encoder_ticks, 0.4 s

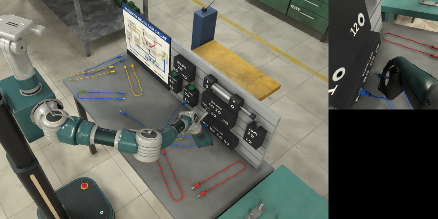R joints 86 52 -112 74 65 -53 143, 670 -368 45, 49 35 -80, -2 -91 -41, 0, tips 18 35 106, 20 56 108, 7 45 62, -10 43 55, -22 42 50. Torso joints 678. Base. Camera -63 -973 1277, 41 53 -74, 79 -61 0
3021,2639,777,2886,2792,1447,3673,0,18,35,106,20,56,108,7,45,62,-10,43,55,-22,42,50,678,0,0,2048

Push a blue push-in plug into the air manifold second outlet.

3017,2596,792,2818,2833,1432,3625,0,19,44,102,21,48,102,7,45,62,-10,43,56,-22,42,50,678,0,0,2048
